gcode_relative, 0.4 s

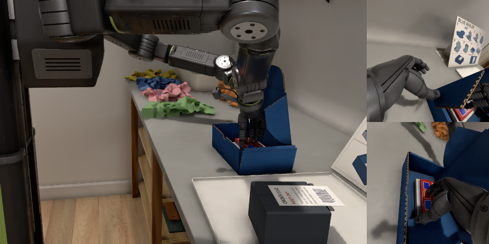R 493 -24 59, -6 -9 -99, 55 83 -11, 64, tips 12 0 105, 18 77 105, 3 76 105, -10 78 102, -23 79 90. L 598 135 116, -17 -83 -52, -99 12 12, 56, tips 14 -7 105, 18 -76 105, 3 -76 105, -11 -76 102, -23 -78 91. Base. Camera 120 -913 390, 21 94 -28, 98 -21 3

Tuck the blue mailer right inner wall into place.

T1 G91 G1 X0.0 Y0.0 Z0.0 A0.0 B0.0 C0.0 S68.0
T1 M100 (index) -0.2 1.9 0.2
T1 M100 (middle) 0.8 0.8 1.0
T2 G91 G1 X-10.8 Y-15.2 Z1.7 A0.1 B-0.2 C-0.2 S63.0
T2 M100 (thumb) -2.0 3.1 -0.6
